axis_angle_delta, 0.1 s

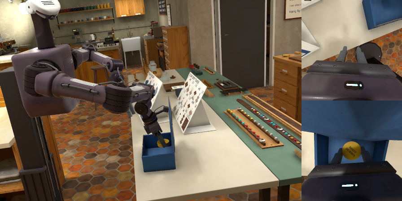R 504 -12 89, 34 4 -94, 13 -99 0, 56. L 361 243 161, 28 -13 -95, -42 -91 0, 30. Base. Camera 451 -1228 687, 2 95 -30, 99 -5 -11

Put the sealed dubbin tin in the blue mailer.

right position: 0.1 -0.1 -4.0; rotation: 0.69 -0.72 0.11 0.2; gripper: 5.2
left position: 0.0 0.0 0.0
base: 0.0 0.0 0.0
